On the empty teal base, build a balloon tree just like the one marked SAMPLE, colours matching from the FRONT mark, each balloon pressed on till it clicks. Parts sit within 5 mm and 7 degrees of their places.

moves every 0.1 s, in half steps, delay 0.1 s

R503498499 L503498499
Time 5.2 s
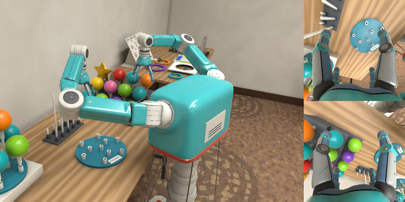C525 R496639625500600500435500424126t500427623i572500623m500572623r428500623e557596663 L424642550501600500564500577126t500573623i573500623m500427623r427500623e430619484

R503490499 L503490499
R501474498e501480498 L503474499e502484501
R501458498e503462497 L503458499e502466501
R503452497e504454495 L503452497e504456499
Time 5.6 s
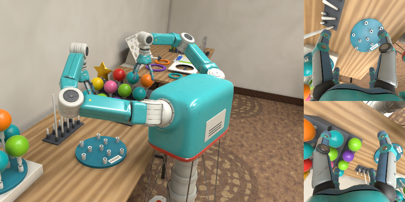C525 R496635625500600500435500424126t500427623i572500623m500572623r428500623e557594663 L424638550501600500564500577126t500573623i573500623m500427623r427500623e430618485

R503454499e504458495 L501454498e504458499
R500460500e501464496 L500460500e502464501
R500474500e500472500 L500474500e501472498
hold
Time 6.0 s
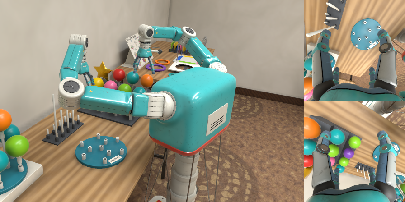C525 R496626625500600500435500424126t500427623i572500623m500572623r428500623e558584662 L424629549501600500564500577126t500573623i573500623m500427623r427500623e431609485

hold
hold
R501496498
L503496499
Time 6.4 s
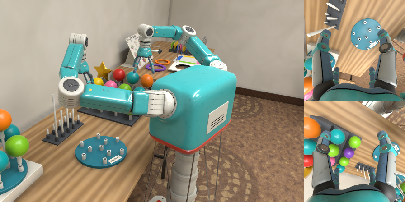C525 R496626625500600500435500424126t500427623i572500623m500572623r428500623e557583662 L424629549501600500564500577126t500573623i573500623m500427623r427500623e431607484

B498500504
B489500516
B478499534
L508492490 B469500549
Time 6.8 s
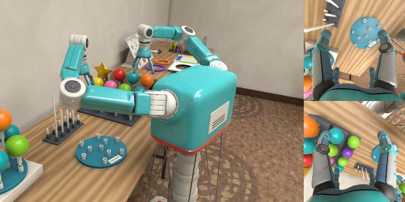C525 R496627622500600500438500422126t500427623i572500623m500572623r428500623e557583661 L426630544501600500561500579126t500573623i573500623m500427623r427500623e434607481

R505494493 L505494491 B464501557
B463502564
B467503564
B475504557
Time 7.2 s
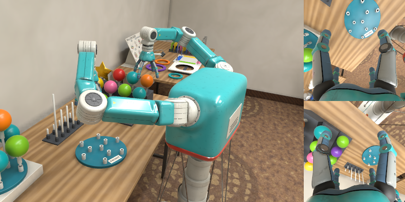C525 R501626604500600500448500415126t500427623i572500623m500572623r428500623e555583652 L441629518501600500551500586126t500573623i573500623m500427623r427500623e455607458

B486506544
B496507530
B499507522
B500507520
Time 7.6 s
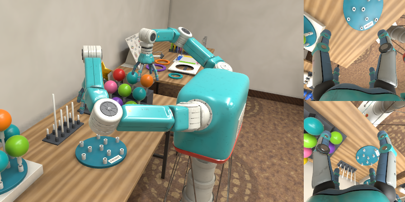C525 R498626594500600500456500410126t500427623i572500623m500572623r428500623e549583646 L447629504501600500542500591126t500573623i573500623m500427623r427500623e469607443

L506494500 B500508526
B500509532
R500498500 L500498500 B501511541
B501512548
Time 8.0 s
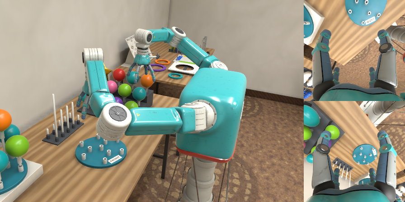C525 R493626588500600500465500406126t500427623i572500623m500572623r428500623e539583644 L450629493500600500534500594126t500573623i573500623m500427623r427500623e477607436

B501513551
L503498499 B502515557
B502518563
R499498497 L499498497 B503520566
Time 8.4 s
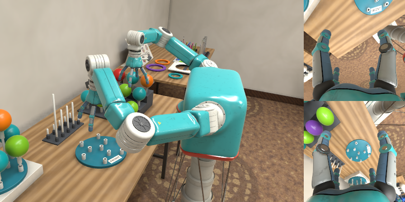C525 R483626573500600500482500402126t500427623i572500623m500572623r428500623e520583638 L459629472500600500516500599126t500573623i573500623m500427623r427500623e494607421

L503496499 B504522570
B505525570
R501498498 B505528570
B506531573
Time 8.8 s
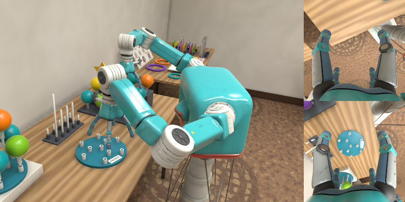C525 R475626550500600500508500400126t500427623i572500623m500572623r428500623e491583619 L477629446500600500490500600126t500573623i573500623m500427623r427500623e528607405

B508534572
B509536564
B509539558
B509541553
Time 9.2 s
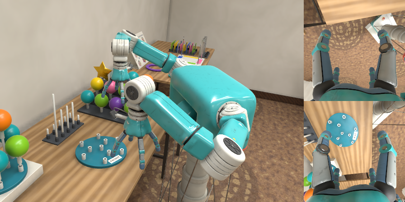C525 R471626527500600500531500405126t500427623i572500623m500572623r428500623e473583601 L498629426500600501467500595126t500573623i573500623m500427623r427500623e553607399

L500498500 B508544548
B507546544
L500498500 B506548538
B505550531
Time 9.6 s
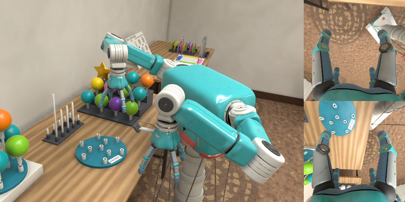C525 R471626506500600500550500414126t500427623i572500623m500572623r428500623e457583579 L518629413500600501449500586126t500573623i573500623m500427623r427500623e579607398

B504552525
B504554518
B503556510
B502557502
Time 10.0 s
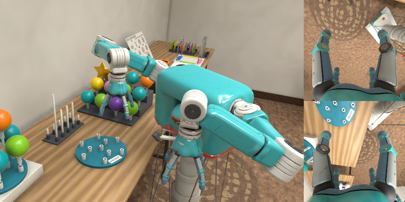C525 R473626493500600500561500421126t500427623i572500623m500572623r428500623e449583562 L532629407500600501438500578126t500573623i573500623m500427623r427500623e595607400

R501496504 L499496504 B500558497
hold
hold
hold
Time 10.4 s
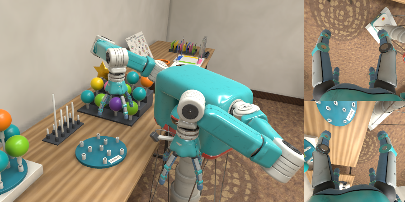C525 R472626494500600500560500420126t500427623i572500623m500572623r428500623e449583561 L529629407500600501439500579126t500573623i573500623m500427623r427500623e594607399

hold
hold
hold
hold
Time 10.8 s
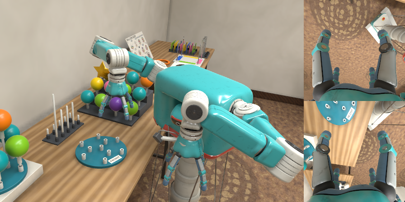C525 R472626492500600500562500421126t500427623i572500623m500572623r428500623e448583560 L531629406500600501437500578126t500573623i573500623m500427623r427500623e597607400

hold
hold
R482490521t500507500i493500500m500493500r507500500e499484527 B500500500
R462484546t500512500i488500500m500488500r512500500e493478555
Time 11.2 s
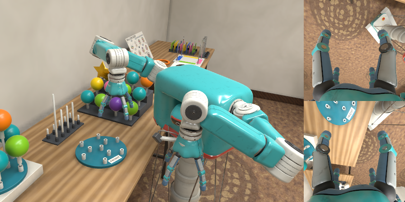C525 R472626493500600500561500421126t500428623i572500623m500572623r428500623e448583560 L530629406500600501438500578126t500573623i573500623m500427623r427500623e596607400

R447488564t500511500i489500500m500489500r511500500 L505494504
R434500570t500509499i490500499m500490499r510500499 L507498498500498500500
R435500581t500506500i490500500m500490500r510500500
R435500587500504500500t500505500i489500500m500489500r511500500 L501496504
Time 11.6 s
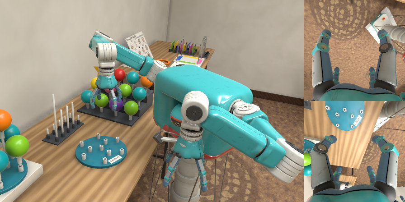C525 R459625506500600500561500421104t500441623i558500623m500558623r442500623e445581574 L532629406500600501437500577126t500573623i573500623m500427623r427500623e597607400

R436502589500508500500t500505500i488500500m500488500r512500500 L497496503500502500500
R440504589502508501500t500506500i489500500m500489500r511500500
R445502593502508501500t500508500i489500500m500489500r511500500
R446502595500510500500t500508500i488500500m500488500r512500500 L501498503
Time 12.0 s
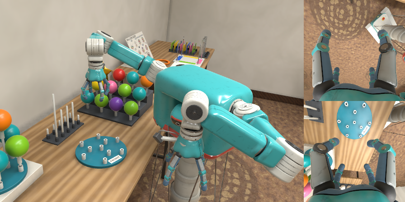C525 R445626526500600500558500418085t500448623i546500623m500546623r454500623e443585595 L531629406500600501437500578126t500573623i573500623m500427623r427500623e597607400

R445504593500510500500t500509500i488500500m500488500r512500500
R444506590502508501500t500508500i488500500m500488500r512500500
R443510588502508501500t500511500i489500500m500489500r511500500
R442516585500510500500t500512500i494500500m500494500r506500500
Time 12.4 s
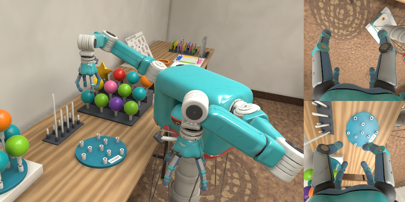C525 R431628549500600500551500414058t500459623i531500624m500531624r469500624e448589617 L531629406500600501437500578126t500573623i573500623m500427623r427500623e596607400

R437522581500510500500t500512500i496500500m500496500r504500500
R432528575500508500500t500504499i493500498m500493498r507500498
R429536568500508500500t500514495i478500491m500478491r522500491
R428542563502508501500t500503499i496500499m500496499r504500499
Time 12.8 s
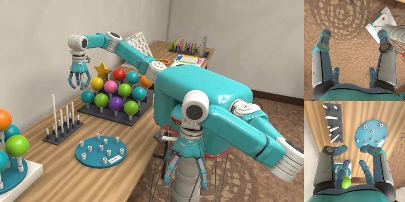C525 R418634564501600500546499411042t500469623i525500623m500525623r475500623e451592626 L531629406500600501437500578126t500573623i573500623m500427623r427500623e596607400

R428552557t500512496i487500494m500487494r513500494
R434562548499502502500t500497502i512500504m500512504r488500504
R444572537
R456578529t500495503m500512504
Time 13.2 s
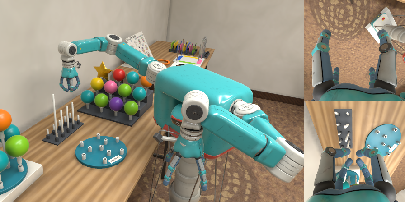C525 R403647575500600500543500410027t500477621i518500620m500518620r482500620e452596629 L531629406500600501437500578126t500573623i573500623m500427623r427500623e596607400

R475568516
R491550507
R499526502
R502508501
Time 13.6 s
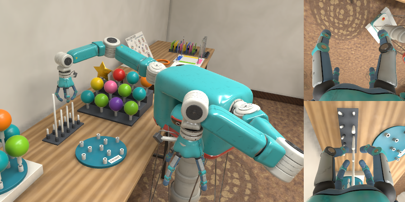C525 R398660578500600500543500410040t500473623i527500623m500526623r473500623e450600628 L531629406500600501437500578126t500573623i573500623m500427623r427500623e596607400

hold
hold
hold
hold
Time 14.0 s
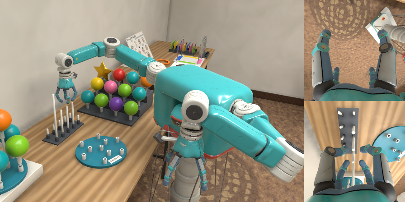C525 R398661578500600500543500410040t500473623i527500623m500527623r473500623e450600628 L531629406500600501437500578126t500573623i573500623m500427623r427500623e596607400

R502494501
R501492503
hold
R502496501
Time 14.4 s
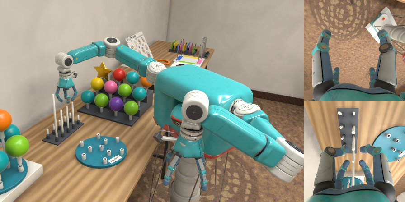C525 R398660579500600500543500410040t500473623i527500623m500527623r473500623e450600628 L531629406500600501437500578126t500573623i573500623m500427623r427500623e596607400

hold
R502498501
R500508500t500505500i495500500m500496500r505500500
R498528499e496502494
R496542499t500505500m500496500
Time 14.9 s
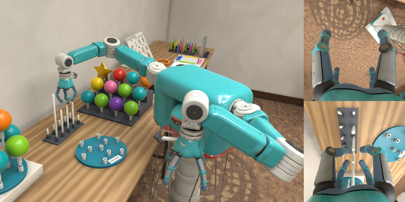C525 R398662578500600500543500410037t500475623i525500623m500525623r475500623e450600628 L532629406500600501437500578126t500573623i573500623m500427623r427500623e596607400

R496542499t500505500i495500500m500496500r505500500
R499538502t500505500i495500500m500496500r505500500
R501530503t500505500i495500500m500496500r505500500
R502520501t500505500i495500500m500496500r505500500
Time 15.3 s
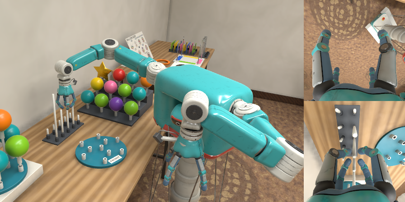C525 R397671578500600500543500410026t500482623i520500623m500521623r480500623e449602627 L531629406500600501437500578126t500573623i573500623m500427623r427500623e596607400

Rt500505500i495500500m500496500r505500500
Rt500505500i495500500m500496500r505500500
Rt500505500i495500500m500495500r505500500
Rt500505500i495500500m500495500r505500500
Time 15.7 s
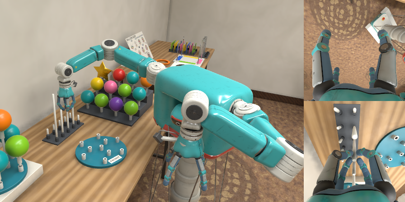C525 R397673578500600500543500410016t500487623i514500623m500517623r486500623e448603626 L531629406500600501437500578126t500573623i573500623m500427623r427500623e596607400

Rt500505500i495500500m500495500r505500500
Rt500505500i495500500m500495500r505500500
R502490501t500505500i494500500m500495500r506500500
R502478501t500503498i496500498m500496498r504500498
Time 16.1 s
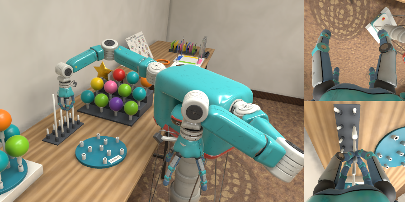C525 R397673578500600500543500410007t500492624i510500624m500513624r490500624e448603626 L531629406500600501437500578126t500573623i573500623m500427623r427500623e596607400

R502466501t500507496i490500494m500490494r510500494
R503458499t500511492i484500489m500484489r516500489
R516458485i483500489m500483490r517500489
R541466462r516500490
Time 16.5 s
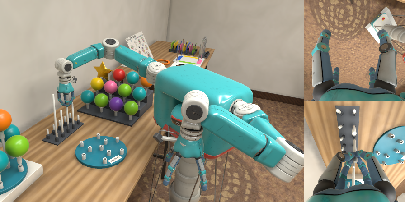C525 R398666577500600500543500410005t500494623i509500623m500512623r491500623e449601627 L531629406500600501437500578126t500573623i573500623m500427623r427500623e596607400

R561474443500496500500
R573482433500488500500
R575484427500482500500
R572480424500480500500e486488469
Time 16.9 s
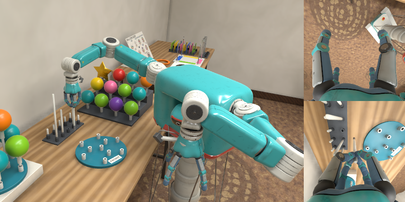C525 R411662564500600500548500412005t500494622i509500623m500512623r492500623e449599626 L531629406500600501437500578126t500573623i573500623m500427623r427500623e596607400

R571480421501478498500
R571484421501478498500
R570492425500482500500
R568498429498486499500
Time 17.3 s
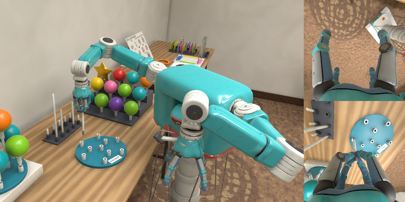C525 R427658547500600501562501421005t500494622i509500623m500512623r492500623e445598618 L531629406500600501437500578126t500573623i573500623m500427623r427500623e596607400

R555506441498492499500
R534516464
R519516483
R508508496
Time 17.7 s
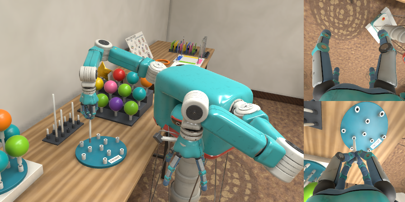C525 R437661536500600500565500424005t500494622i509500623m500512623r492500623e440599607 L531629406500600501437500578126t500573623i573500623m500427623r427500623e596607400

hold
hold
hold
hold
